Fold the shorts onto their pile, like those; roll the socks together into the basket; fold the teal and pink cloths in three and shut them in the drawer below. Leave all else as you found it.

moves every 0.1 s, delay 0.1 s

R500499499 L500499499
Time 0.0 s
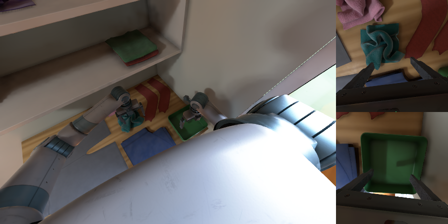C561 R539683328500600500588500547128e601644279 L442680336500600500588500547128e388617270 E473561

E509499
E533498
E567496
E601494
E626493
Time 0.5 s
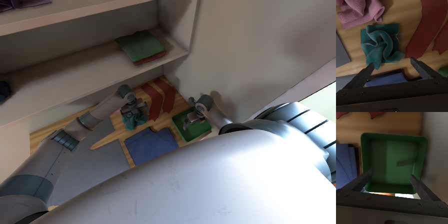C561 R548683324500600500593500537128e605644268 L453680341500600500593500537128e393617281 E479561

E637492
E632492
E612493
E579495
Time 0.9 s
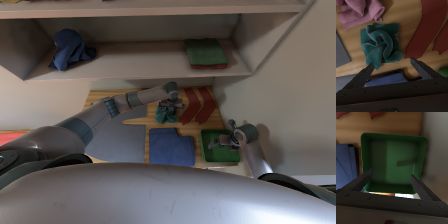C559 R587683287500600500599500484128e608644209 L514681350500600500599500485128e432618330 E509559

hold
hold
hold
hold
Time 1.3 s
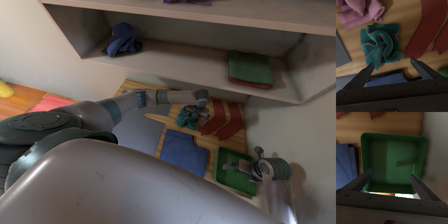C558 R598683262500600500591500459128e597644182 L544681342500600500591500459128e460618344 E525558

hold
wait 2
R501495506502500499462e510497504 L490498500503500498462
R502490512504500498500e520493507 L481496500505500497500
R502486518505500497500e528490511 L473495500507500496500
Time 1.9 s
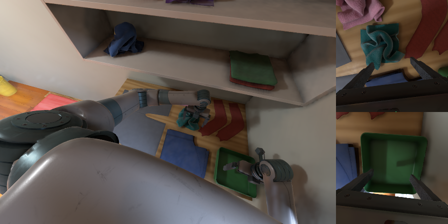C558 R598683261500600500591500458128e597644181 L545681342500600500591500458113e460618345 E525558

R500485520505500497500e528490513 L471494501508500496500
R498486522505500498500e527490516 L470495503508500497500
R501485525506500497500e527490518 L470494504508500497500
R501502501500500501500 L504501502499500501500 B500500500
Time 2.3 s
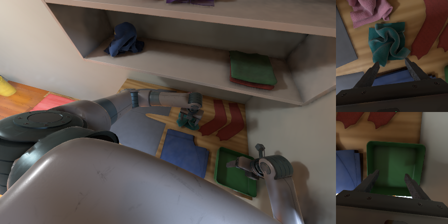C558 R600679268503600506591499458090e608641186 L535679343506599511591499458090e447619347 E525558

hold
L519503497
R501501499500500500500
hold
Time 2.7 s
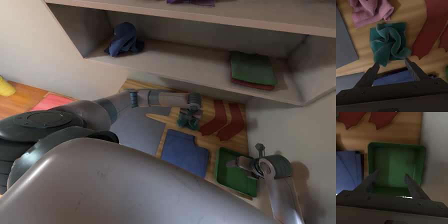C558 R598680267502600505591500458090e606642184 L537680343505600509591500458090e450619345 E525558

hold
B497507500
B493520500
B487536499
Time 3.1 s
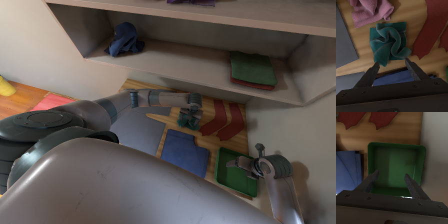C558 R598680267502600505591500458090e606642185 L536680343504600509591500458090e449619345 E525558

B483546499
B481550500
B483546501
B487535500
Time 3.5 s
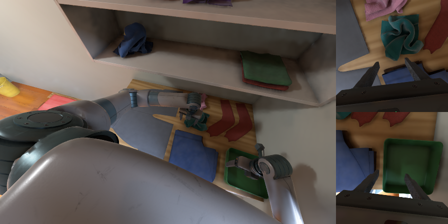C558 R597679267502600506591500458090e605642184 L535679342504600509591500458090e448619345 E525558

B494518500
B497510506
B494516521
B488531536
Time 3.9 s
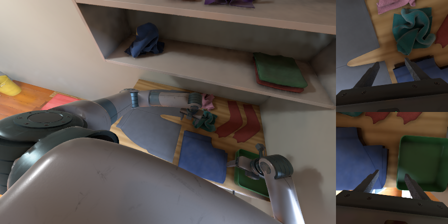C558 R598680267502600505591500458090e604641186 L536680343504600509591500458090e446619345 E525558

B484540544
L487498501500500498500 B484540542
B489529530
B495513513
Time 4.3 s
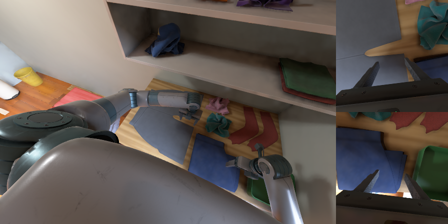C558 R597679267503600505591500458090e606642184 L535680342505599509591499459090e449619344 E525558

hold
hold
hold
hold
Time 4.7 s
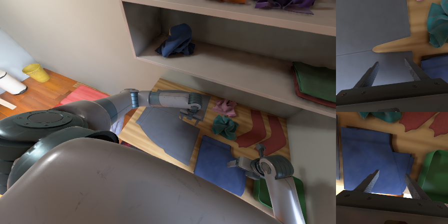C558 R597680267502600505591501458090e604641185 L536680343504600509591500458090e447619346 E525558

hold
hold
hold
hold
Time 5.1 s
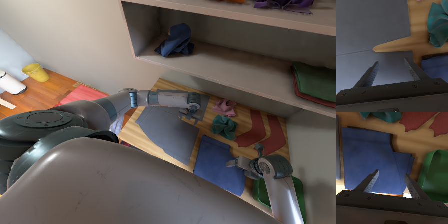C558 R598679267502600505591500458090e606642184 L536680342505599509591499458090e449619345 E525558

hold
hold
hold
R494498517502500499460e510499516 L489499509502500499460
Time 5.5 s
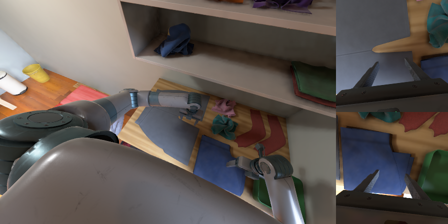C558 R598680267502600505591500458090e605641184 L536680342504599509591500458090e448619345 E525558

R490498535505500498460e518498530 L479499519504500498460
R488498549507500497466e524497543 L472499527506500497460
R486498552507500496500e522497545 L470499529506500497488
R486498551507500496500e511501545 L470498529507500497500
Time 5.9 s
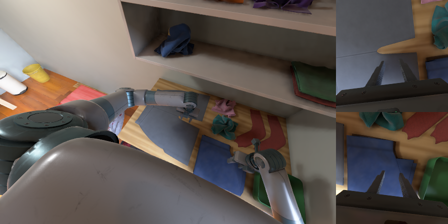C558 R595680277504599510591500458044e610641192 L531679348506599513591500458048e442617346 E525558

R486498551507500497500 L471498528507500497500
R486498551508500497500 L471498527507500497500
R486498551508500497500 L471498528506500497500
R486498551507500497500 L470498528506500497500
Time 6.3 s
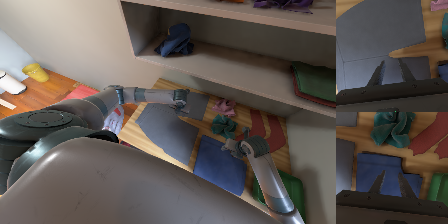C558 R591679294508598517591500458045e611642207 L521679358510597521591500458045e429614346 E525558

R487498551507500497500 L470498529506500497500
R487497551507500497500 L471498528507500497500
R487497551508500497500 L471498528507500497500
R487497551508500497500 L471498527507500497500e468486496
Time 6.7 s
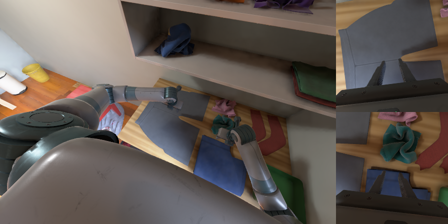C558 R586679315513596526591500458045e604646224 L509679369514595529591500458045e414610344 E525558

R486497551508500497500 L471498527506500497500
R487497550508500497500 L472497528507500497500
R487498550507499497500 L471498528506500497500
R487498550508499496500 L471498528507500497500
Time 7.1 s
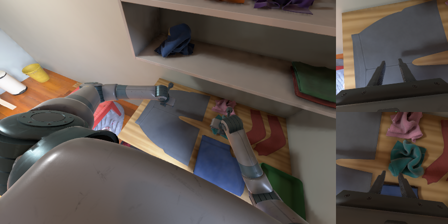C558 R582679330516593533591500458045e600646234 L501679377516592535591500458045e406606343 E525558

R487497550507500496500 L471497528507500497500
R487497550508500497500 L472498527507500497500
R488496551508500497500e477497533 L472497528507500497500
R487498550508500497500 L472497528506500497500
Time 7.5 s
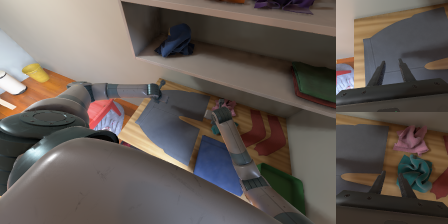C558 R577678348520589541591499458045e593645246 L491678387520588542591500458045e396602340 E525558

R487497550508500497500 L472497527506500497500
R487497550507500497500 L471497527506500497500e480486493
R488496547507500497500 L473497525507500497500e482487494
R492497532 L481497518e488491496
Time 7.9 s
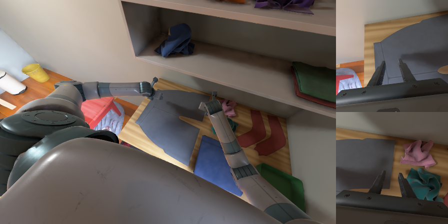C558 R573677366523585548591500458045e586643257 L481678397523584548591499458045e388598337 E525558

R496499515503500499500
hold
hold
R501499498
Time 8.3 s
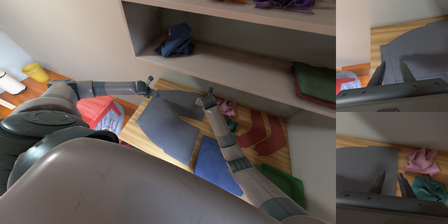C558 R571677375525582552591499458045e583641262 L476677402524582552591499458045e385595335 E525558

hold
hold
L500499498
R501498498
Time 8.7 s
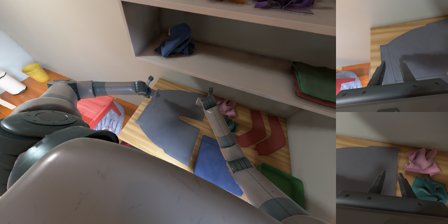C558 R571677375524582552591500458045e583641262 L476677402524582552591500458045e385596335 E525558

hold
L501498498
hold
hold
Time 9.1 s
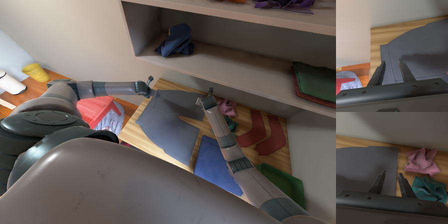C558 R571677375524582552591500458045e583641262 L476677402524582552591500458045e385596335 E525558

hold
R500498498e501502502 L500498499e501502501
Re502506503 Le500504502
Re502510505 Le498507502
R501498499e502513507 Le498509503
Re502516508 L500497499e497511503
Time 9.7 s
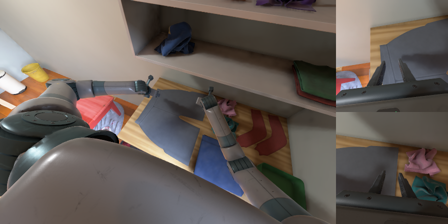C558 R571674375524582552591500458045e583641262 L476675402524582552591499458045e384594336 E525558

Re502517509 Le497513503
Re502518509 Le497514503
Re502518510 L501498499e497514503
R500499499e502517510 Le498513504
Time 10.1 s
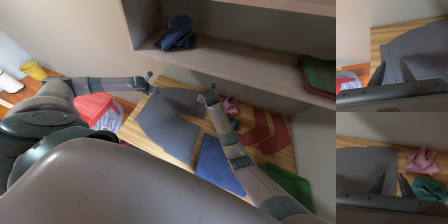C558 R571667375524582552591500458045e584640265 L476667402524582552591500458045e383591336 E525558

Re501516509 L500499499e498513503
Re501513508 L500499499e499511503
Re500510506 Le500509502
R501499499 L501500498
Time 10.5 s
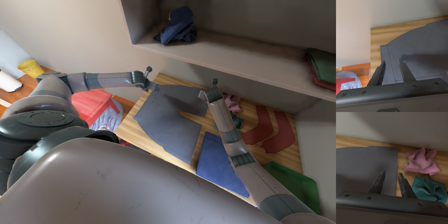C558 R571659375524582552591500458045e585638267 L476659402524582552591500458045e382587337 E525558

hold
hold
R500500499
L500499499
hold
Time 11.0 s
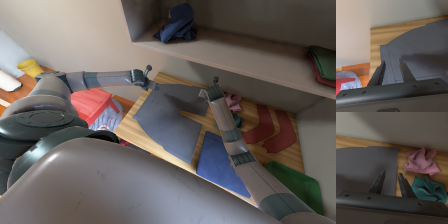C558 R571657375524582552591500458045e585637268 L476658402524582552591500458045e381587337 E525558

hold
R507501515 L503500511
R513503532 L506502523
R517505544 L509504532
R517506545 L509506534
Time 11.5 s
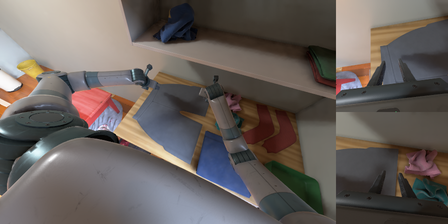C558 R573658380525582552591500458045e585635272 L477658406524582552591500458045e383587339 E525558

R516506542 L507506531
R515506539 L507505528
R515507535501499500500 L506506524
R513507532 L506507522
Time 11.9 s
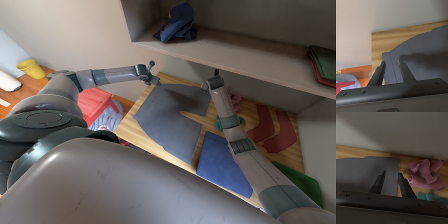C558 R578660395524582551591499458045e583628280 L479660417524582552591499458045e389589342 E525558

R513508528 L506508520
R511509525 L506509518
R509509521 L505509515501500501500
R508509517 L504509512
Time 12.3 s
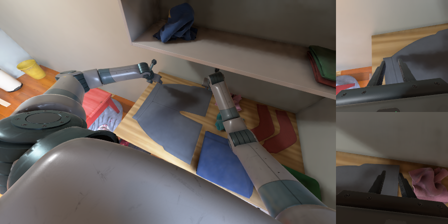C558 R582664405524582552591500458045e582622287 L481664424524582552591499458045e394592344 E525558

R507510513 L504509509
R506511510 L504511507
R504512509 L504513505
R504514507 L503514505
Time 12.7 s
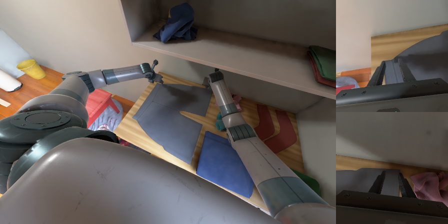C558 R584668411524582552591500459045e580618292 L483668429524582552591500458045e398594346 E525558

R503515505 L503514503
R503514502 L502514502e508505503
R502509501 L501509500
L500504499
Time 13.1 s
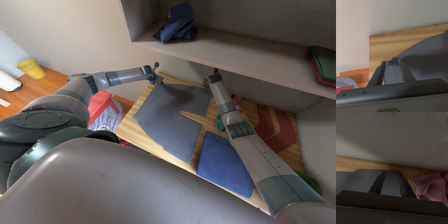C558 R586673414524582552591500459045e578616293 L483673430524582552591500458045e401596346 E525558

R500499499
hold
hold
hold
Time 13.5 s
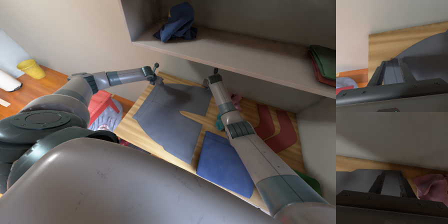C558 R586674414524582552591500459045e578616294 L483674430524582552591500458045e401596346 E525558

R501501498 L501500499
R501502498 L501502499
R500503498 L501503499
R500503499 L500503499
R500503499 L500503499
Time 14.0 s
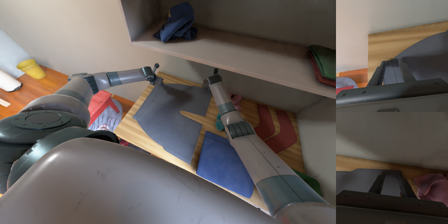C558 R586675414524582552591500459045e578616293 L483675431524582552591500458045e401596346 E525558

R500503499 L500503498
R500503498 L501503498
R500503498 L501503498
R501503498 L501503499
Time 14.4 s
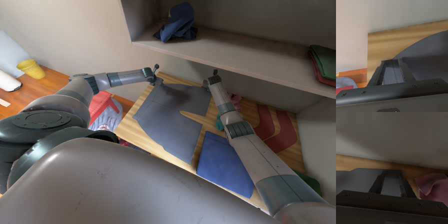C558 R586676414524582552591500459045e577616294 L483676430524582552591500458045e402597346 E525558

R501503498 L501503499
R501503498 L500504499
R500503498 L500504499
R500503499 L500505499
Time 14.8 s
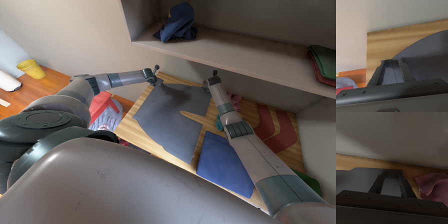C558 R586678414524582552591500459045e577616294 L483678431524582552591501458045e402598346 E525558

R501504499
L500504499
hold
hold
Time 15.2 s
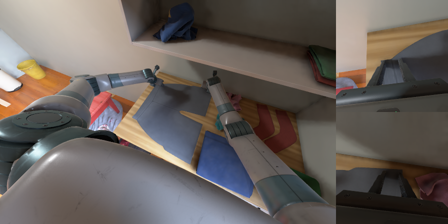C558 R586678415524581553591500459045e577616295 L484678431524581553591501458045e403598347 E525558

R500504498500500501495 L501504498499500500494
R500504499
R499503499500500500495 L502504498499500500495
L503503497
R498503499499500500495 L503503497499500500495
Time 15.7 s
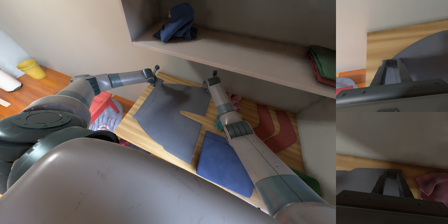C558 R585678415524581553591500459035e577616295 L484678431524582553591501458035e403598347 E525558

R498503499 L503504497
R498503499499500501494 L503503497499500500494
R498503500 L503503497
R498503500500500501495 L503503496499500500495
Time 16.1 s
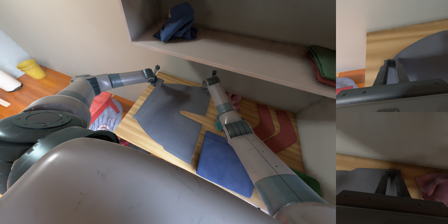C558 R585678415524581553591500459025e576616295 L484678431524582553591501458025e403599347 E525558

R497503500 L503503497
R498503499500500500495 L503504497500500500494
R497503499 L503504497
R498503499499500500495 L503503497499500500495
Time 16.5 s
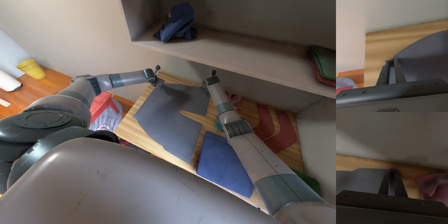C558 R584678416524581553591500459015e576615295 L485678431524582553591501458015e404599347 E525558

R497503499 L503503496
R498503499499501501497 L503504497499500500496
R498503499 L503504497
R498503499 L502504497
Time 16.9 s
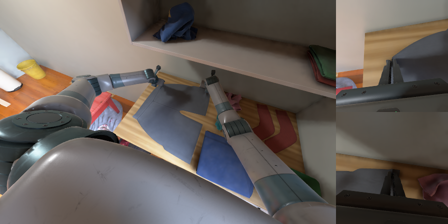C558 R583678416524581553591500459007e575615296 L486678430524582553591500458006e404599347 E525558

R498503500 L503504496
R498503499
hold
R499503498
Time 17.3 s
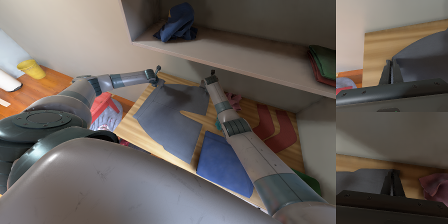C558 R583678416524582552591500458007e574614296 L487678430524581553591501458006e404599347 E525558

hold
hold
R500504498
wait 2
E498500
E488498
E467495
E439490
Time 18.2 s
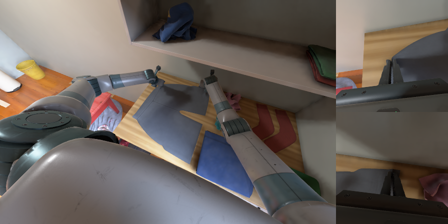C558 R581678417524582553591500459007e573614297 L485678430523581553591501459006e403599346 E524558

L502503498 E409486
E382481
L502503498 E359477
E341474
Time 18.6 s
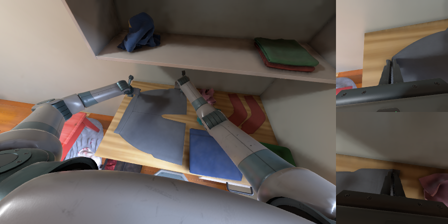C555 R519679432506582558599500490007e550615316 L425678414505581558599501490006e373600309 E506555

E329472
E324472
E326472
E334473
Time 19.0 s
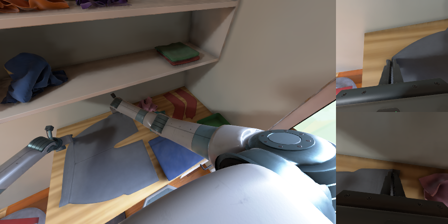C548 R389681397468582548583500555007e486617327 L327680323468582548583501555006e354602209 E467549

E349475
E370479
E396483
E426488
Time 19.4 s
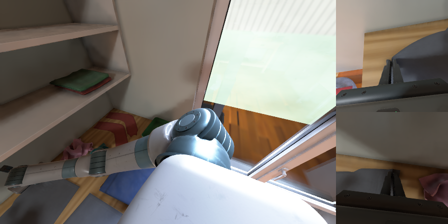C542 R311683292445582519532500595007e431619296 L307683196445582518532501595006e399604122 E429542

hold
hold
hold
hold
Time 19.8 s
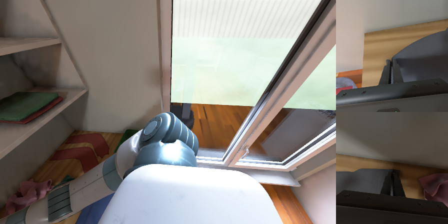C540 R301684243442582505508500600007e416620277 L322683148442582504507501600006e429605100 E415540

hold
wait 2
E502500
E514503
E538507
